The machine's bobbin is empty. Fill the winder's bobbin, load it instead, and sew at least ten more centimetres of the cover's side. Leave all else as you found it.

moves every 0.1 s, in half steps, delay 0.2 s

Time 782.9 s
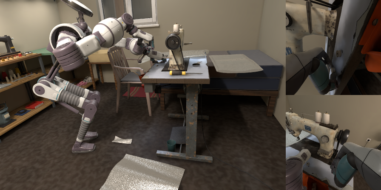C522 R505554579506594533598500481000t530555600i526561654m508555593e409536476 L529590641524564573404505528009t524464633i526423635m509446587e469558721

Lm500500502
Lm500500502
Lt500497499i500502499
Lt501494498i501505498m500500498
Lt501491496i501508496m500500496
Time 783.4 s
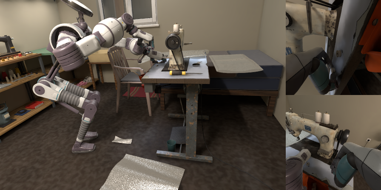C522 R505554579506594533598500481000t530555600i526561654m508555593e409536476 L529590641524564573404505528008t524463633i526423635m509446591e469558721

Li502508496
Lt501491497i502509496m500500496
Lm500500496
Lm500500496
Lm500500496
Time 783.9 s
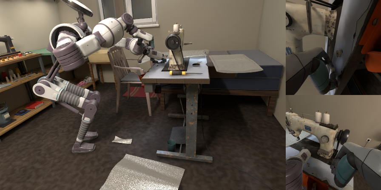C522 R505554579506594533598500481000t530555600i526561654m508555593e409536476 L529590641524564573404505528006t524462633i527424635m509446585e469558721

hold
Lm500499497
hold
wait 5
L500498500
L500496500
